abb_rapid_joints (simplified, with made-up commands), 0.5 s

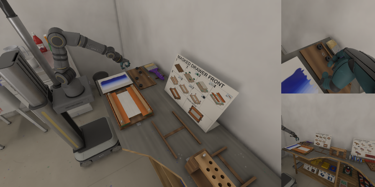R joints 44 9 39 120 17 18 -32, 497 -7 102, 1 0 -100, 98 19 1, 8, tips 14 24 90, 15 54 91, 5 36 62. Torso joints 512. Base. Camera 228 -887 703, 28 65 -71, 89 -45 -5
MoveAbsJ [43.9,9.3,39.0,119.7,16.6,17.6,-32.2], v10, fine, tool0;
g_MoveTo 8.3;
Set_thumb [14.2,24.5,90.3];
Set_index [14.6,54.2,91.3];
Set_middle [5.3,36.4,62.0];
Set_torso [512.3];
Set_base [0.0,0.0,0.0];

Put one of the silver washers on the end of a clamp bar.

MoveAbsJ [46.1,14.6,38.3,115.0,15.6,19.0,-36.7], v50, fine, tool0;
g_MoveTo 8.4;
Set_thumb [14.3,24.4,90.3];
Set_index [14.2,54.3,91.3];
Set_middle [5.3,36.4,62.2];
Set_base [0.0,-0.3,0.0];
